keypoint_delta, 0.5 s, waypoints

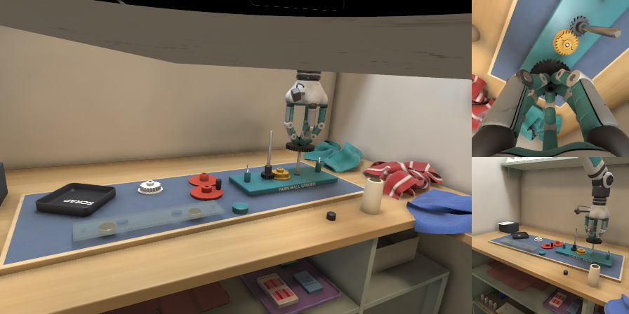R 180 159 766, 0 100 0, -16 0 99, 11, tips 0 -14 146, 14 -5 147, 8 11 147, -8 11 146, -13 -4 147. Camera 289, 1 27 96, 100 -5 0

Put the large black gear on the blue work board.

R498484500498500511502500489t500511494i484505490m491487490r510487490l516505490
